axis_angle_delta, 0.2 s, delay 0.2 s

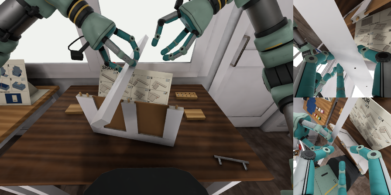R 476 -56 416, 0 70 -71, -1 -71 -70, 45, tips 0 -31 147, 26 15 147, -26 15 147. L 457 45 382, 0 -67 -74, 28 71 -64, 50, tips 0 48 147, 17 -18 143, -19 -18 143. Base. Head -1 38. Camera 113 -1 512, 78 -1 -62, -1 -100 0

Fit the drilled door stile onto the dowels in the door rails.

right position: 0.0 0.0 0.0; rotation: 0.95 -0.22 -0.24 0.2; gripper: 4.6; thumb: 0.0 0.0 0.0; index: 0.0 -0.1 0.0; middle: 0.1 0.0 0.0
left position: 2.0 -6.2 1.4; rotation: -0.15 0.67 0.73 15.6; gripper: 3.5; thumb: 0.0 -3.2 -0.8; index: -0.9 2.1 -0.8; middle: 0.8 1.9 -0.7
base: 0.0 0.0 0.0
